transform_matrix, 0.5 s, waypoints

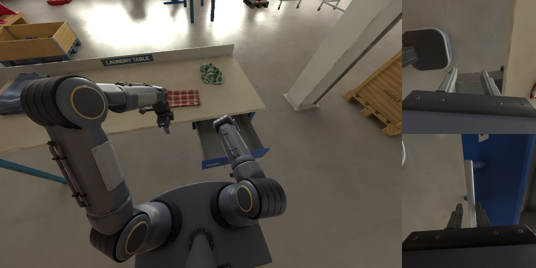R 294 -316 682, 59 1 -81, 81 1 59, 26. L 489 75 977, 0 0 -100, 99 -17 0, 49. Base. Head -12 57. Camera 41 -15 1570, 53 -11 -84, -20 -98 0
right matrix: -0.008 0.809 0.588 0.294 1.000 0.005 0.006 -0.316 0.002 0.588 -0.809 0.682; gripper: 0.026
left matrix: 0.171 0.985 -0.002 0.489 0.985 -0.171 0.004 0.075 0.004 -0.003 -1.000 0.977; gripper: 0.049
base: 0.000 0.000 0.000
head: -0.202 1.002

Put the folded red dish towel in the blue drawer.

right matrix: -0.008 0.811 0.585 0.280 1.000 0.006 0.005 -0.316 0.000 0.585 -0.811 0.701
left matrix: 0.171 0.985 -0.003 0.489 0.985 -0.171 0.004 0.075 0.003 -0.003 -1.000 0.976
